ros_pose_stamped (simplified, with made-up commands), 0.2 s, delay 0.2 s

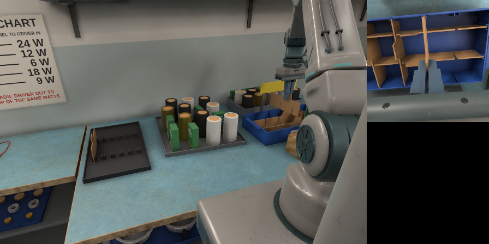R 527 -301 163, -7 0 -100, -3 100 1, 2. Base. Camera -161 332 486, 86 -24 -45, -28 -96 -3
pose: {position: {x: 0.5271, y: -0.3008, z: 0.1628}, orientation: {x: 0.013, y: -0.999, z: -0.003, w: 0.034}}
gripper: {position: 0.0022}
base: {forward: 0.0000, left: 0.0000, turn_left: 0.000}

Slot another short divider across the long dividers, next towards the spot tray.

pose: {position: {x: 0.5269, y: -0.3037, z: 0.1454}, orientation: {x: 0.013, y: -0.999, z: 0.000, w: 0.032}}
gripper: {position: 0.0002}
